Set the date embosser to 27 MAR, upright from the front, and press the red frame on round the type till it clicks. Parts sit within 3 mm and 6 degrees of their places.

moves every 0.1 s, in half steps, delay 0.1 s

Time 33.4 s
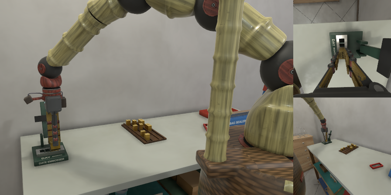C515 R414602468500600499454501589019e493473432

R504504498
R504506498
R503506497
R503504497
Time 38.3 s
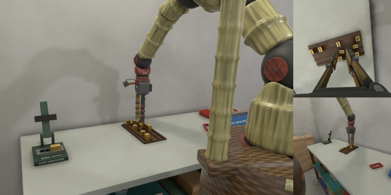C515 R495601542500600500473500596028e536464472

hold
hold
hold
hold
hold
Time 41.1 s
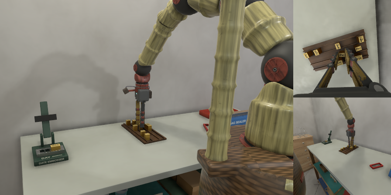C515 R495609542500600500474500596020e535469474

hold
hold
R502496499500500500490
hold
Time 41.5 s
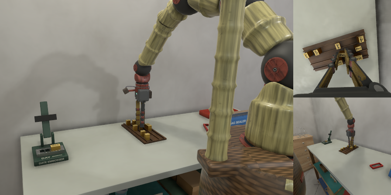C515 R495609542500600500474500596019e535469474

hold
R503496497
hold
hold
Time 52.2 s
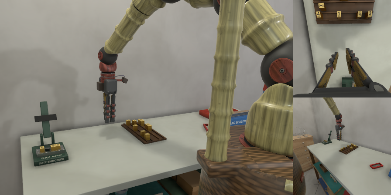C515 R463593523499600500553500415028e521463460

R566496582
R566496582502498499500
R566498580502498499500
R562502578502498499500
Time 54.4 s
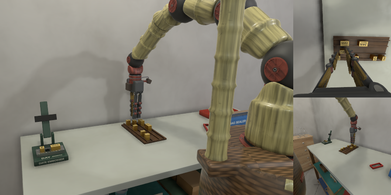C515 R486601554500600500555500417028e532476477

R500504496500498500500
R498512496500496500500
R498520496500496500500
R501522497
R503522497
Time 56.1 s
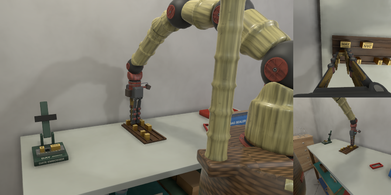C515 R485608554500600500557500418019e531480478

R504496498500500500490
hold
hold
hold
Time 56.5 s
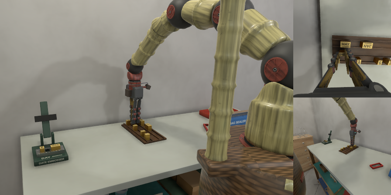C515 R485609554500600500557500418019e531481478

hold
hold
R501488497
R501476497
R501458497
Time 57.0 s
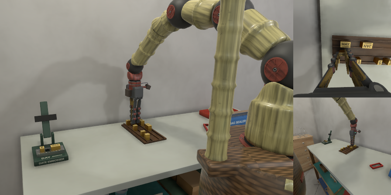C515 R485607554500600500557500418019e531479478

R500444496500502500500
R490432482500510500500
R477428468500524500500
R461444451500544500500
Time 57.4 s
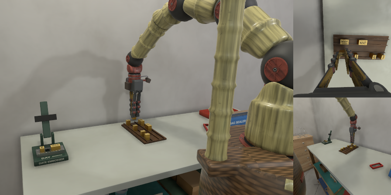C515 R483596552500600500552500415019e531470473

R452468440500560500500
R449488437499568498500
R449494439498570501500
R451496438498570501500
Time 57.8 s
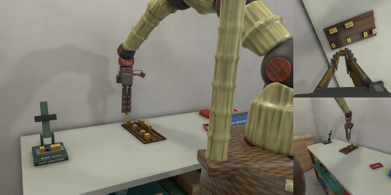C515 R472590539500600501509500400019e526465466

R451494438500568500500
R451494438500568500500
R451496438500570500500
R451494438500570500500
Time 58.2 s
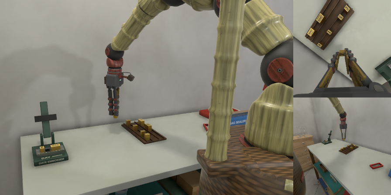C515 R461590526500600500458500409019e520463459

R451494438501570502500
R451496438499570503500
R451496438498570501500
R451496438500570500500
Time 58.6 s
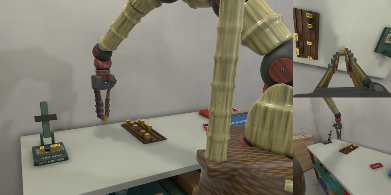C515 R448590511500600500414500448019e514462452

R449496437500570500500
R450496436500570500500
R451496438500570500500
R450494441501568502500
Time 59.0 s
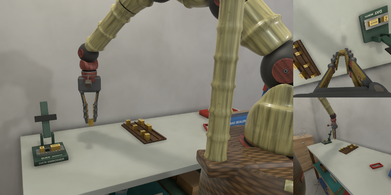C515 R438590499501600500400501492019e508463445

R449494439501568502500
R451494438501570502500
R451496438500570500500
R451496438498570501500
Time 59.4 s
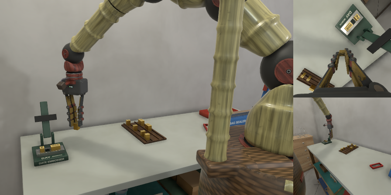C515 R426590486500600501410500543019e502465439

R450496436499570503500
R448496435501566502500
R448500435501558502500
R453512442500538500500
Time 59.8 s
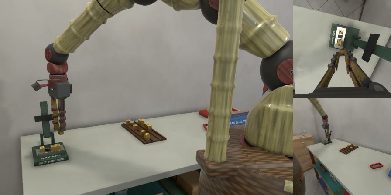C515 R413590471500600500446500584019e496468432

R462520453500518500500
R482526473
R496524491499502503500
R504514498
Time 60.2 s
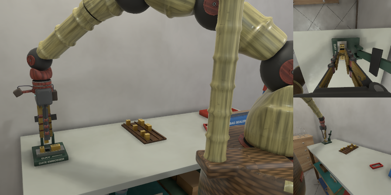C515 R407596464501600500453500589019e492474429

R504502500
hold
hold
hold
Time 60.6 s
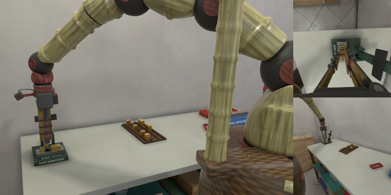C515 R407597465500600500454500589019e492474429

hold
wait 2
R504496498
R504498500497500499500
R503502503495500498500
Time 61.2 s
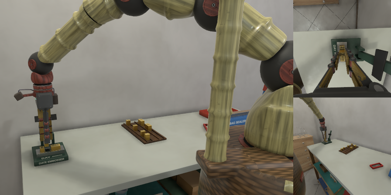C515 R407597465500600499454500589019e491475430

R502506505494500496500
R502506504494500496500
R503506501494500496500
R502504499492500497500
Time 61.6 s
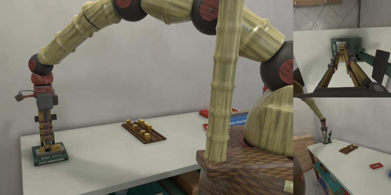C515 R407600466503600494454507588019e490480432

R502504499
R504504498
R503504497
R503506497
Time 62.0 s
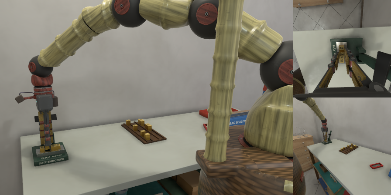C515 R407602466504600492454509588019e489482433

R503506497503500501500
R505508496506500504500
R505512496509500505500
R505514496509500505500
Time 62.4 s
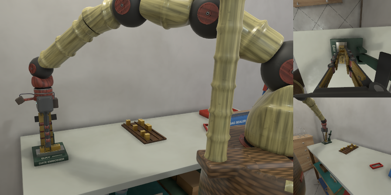C515 R407602466502600495454506589019e490480432

R503518497505500502500
R504506498503500503500
R504496498503500503500
hold
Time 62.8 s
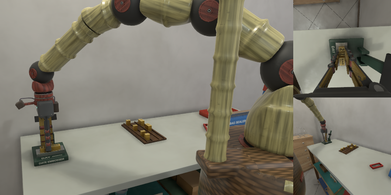C515 R408606465500600499454501589019e490480431

hold
R502496499500500500510
R502496499500500500509
hold
hold
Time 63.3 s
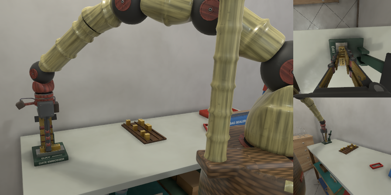C515 R407606465500600499454501589019e490480431

hold
hold
hold
hold
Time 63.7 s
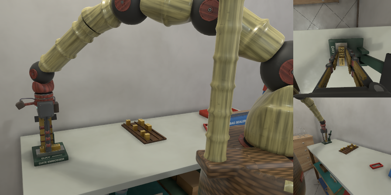C515 R407606465500600499454501589028e490480431

hold
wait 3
R504488498
R504476498500500500524
R506458499
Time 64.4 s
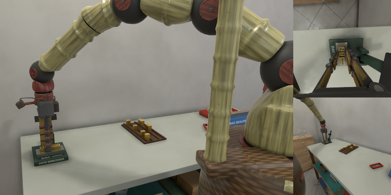C515 R407604465500600499454501589028e490478430

R512446502503500501500
R532438514503496501500
R555438526500494500500
R578456538500490500500
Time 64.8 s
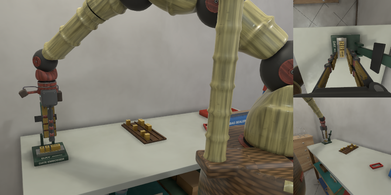C515 R414592469500600500452500588042e496467431

R592476545500486500500
R597492547499484498500
R595494548499482498500
R596498545499482498500
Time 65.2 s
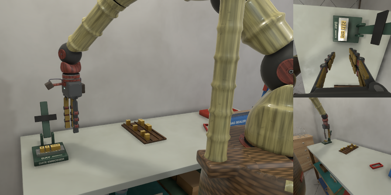C515 R437589481499600500440500580052e507457436

R596496545500482500500
R597496547502482499500
R597494547501482497500
R597496547499482498500
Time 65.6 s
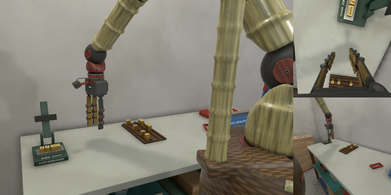C515 R455589490499600500431500572052e518450441

R595496548500484500500
R597498547502484499500
R597496547502482499500
R597496547499482498500
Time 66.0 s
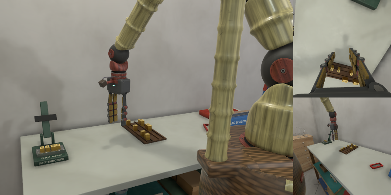C515 R476590501499600500422499563052e529446447

R595496548499482498500
R595496548501482497500
R595496548502484499500
R596496545502484499500
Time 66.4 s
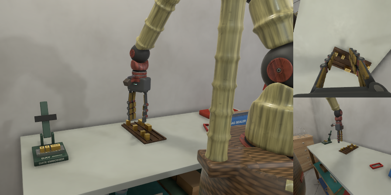C515 R500590513499600500414499551052e540444452

R596496545502482499500
R597496547499482498500
R597498547499482498500
R595498548502484499500
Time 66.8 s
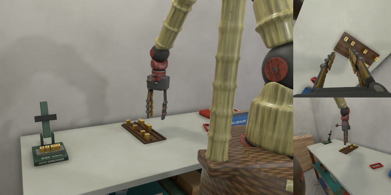C515 R518590522499600499408500540052e551444458

R595496548502484499500
R597496547502482499500
R597496547501482497500
R595496548501482497500
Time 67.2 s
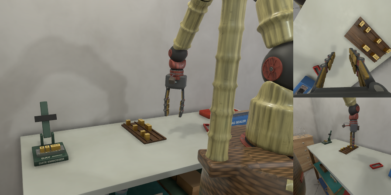C515 R539590533499600500404499527052e561445463

R595496548500482500500
R597498547500484500500
R595496548502484499500
R594498546502482499500
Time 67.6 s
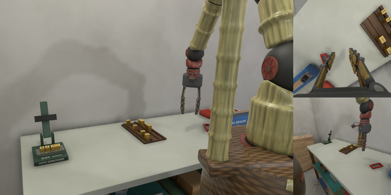C515 R562590545499600500401499512052e572447469

R594502546502482499500
R591518543501486497500
R581534541501490497500
R557550530502494499500
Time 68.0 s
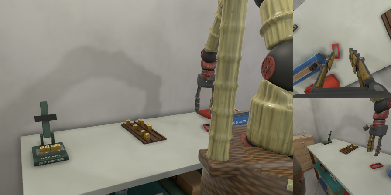C515 R579594554499600499400499503052e582454476

R532556514
R512548503
R502532499
R499514498
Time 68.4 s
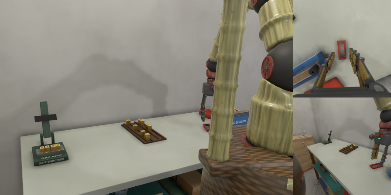C515 R584605556499600500400499502052e584462481

R498506496
R499500498500498500500
hold
hold
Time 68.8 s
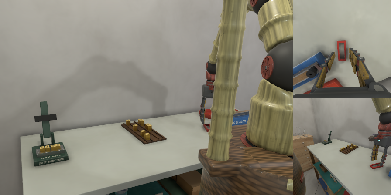C515 R584606556500600500400500501052e584462481

hold
hold
hold
hold
R499496498
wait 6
R502504495
R504514494500498500500
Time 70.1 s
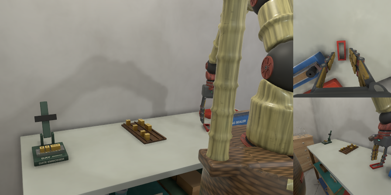C515 R583606556500600500400500501052e584463481

R505524496
R502526499
R501524497
R499518498
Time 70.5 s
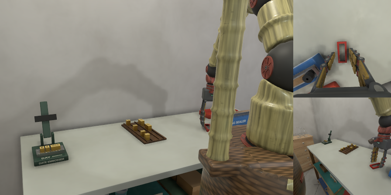C515 R584612556500600499400500500052e585467483

R499508498
hold
hold
R501496497502500499470
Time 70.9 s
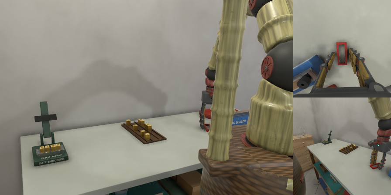C515 R584614556500600500400500500052e584467484

hold
R501498497500500500500
hold
hold
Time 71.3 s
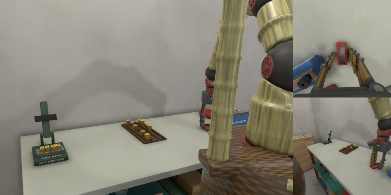C515 R584614556500600500400500500042e584467484

hold
hold
hold
hold
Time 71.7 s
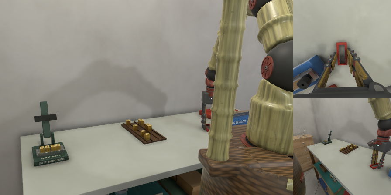C515 R584614556500600500400500500035e584467484

hold
hold
hold
R499486498
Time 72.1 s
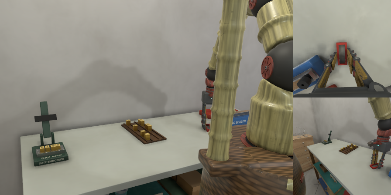C515 R584614556500600500400500500035e584467484

R499474498
R499456498
R495440493500502500500
R478424485500504500500
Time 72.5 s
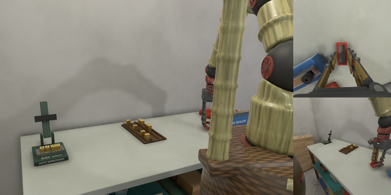C515 R584607556500600500400500501035e584461480

R460420478500508500500
R435438465497512499500
R415462454497516499500
R403482448500518500500
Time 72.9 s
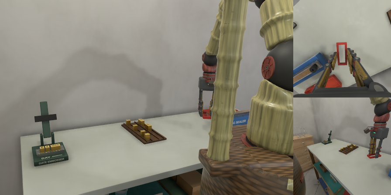C515 R570593548501600500400501510035e577451473

R401492449501518502500
R402498447499518503500
R403498448498520501500
R405496448498520501500
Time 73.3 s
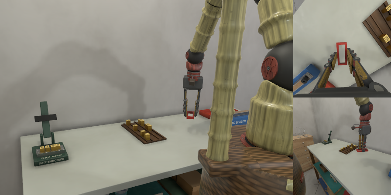C515 R551592539501600501402501522035e565447467

R405496448499518503500
R403496448501518502500
R403498448501518502500
R403498448499518503500
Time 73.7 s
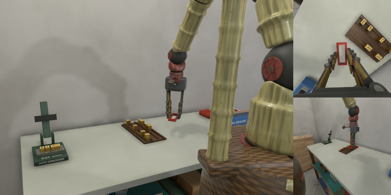C515 R526592526501600501407501538035e554445461

R405496448499518503500
R406496449500520500500
R406496449500520500500
R403496448499518503500
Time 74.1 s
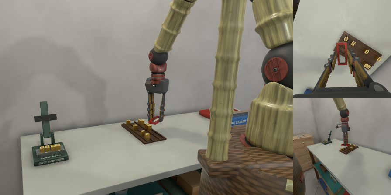C515 R504592515502600501414501551035e542446455

R403496448499518503500
R405496448501518502500
R403496448501518502500
R403496448499518503500
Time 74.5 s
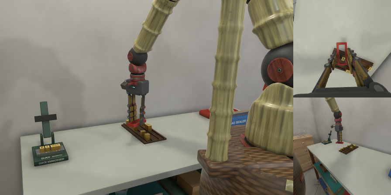C515 R485592505501600501421500561035e531448449

R405498448499520503500
R406498449501520502500
R404496450501518502500
R403496448499518503500
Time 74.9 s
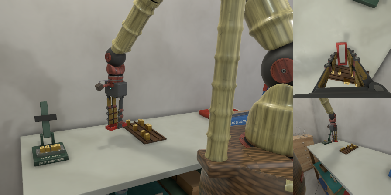C515 R463593494501600501430500572035e520452443

R405496448499518503500
R405496448501518502500
R403496448501518502500
R405498448499518503500
